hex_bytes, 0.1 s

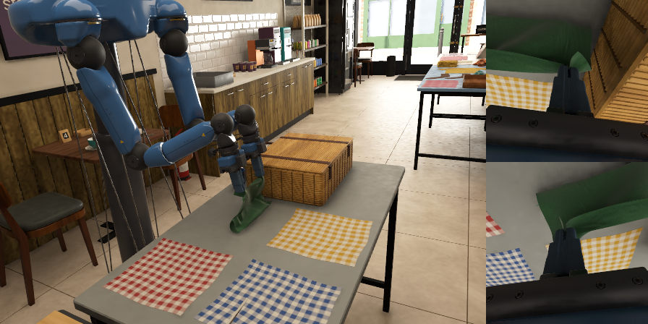R -49 511 1140, 18 98 -10, 50 0 87, 2. L 23 519 1289, 18 98 -10, 50 0 87, 2. Base. Camera 1451, -3 34 94, 100 7 0

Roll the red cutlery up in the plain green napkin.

7C67FE82B7EE81E804FFF7C57FE8208118387FCFFF800800800
